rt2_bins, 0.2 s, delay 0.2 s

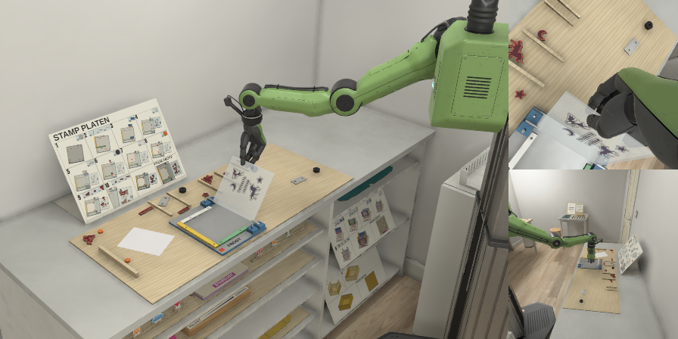R 657 -145 165, 26 53 -81, -42 -69 -59, 0, tips 17 52 120, 24 65 124, 7 65 123, -10 43 56. Base. Camera 320 1479 1067, 16 -86 -49, -98 -19 2

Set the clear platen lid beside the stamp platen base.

0 128 128 126 128 127 128 255 128 128 128 128 128 128 128 128 128 128 128 128 128 128 128
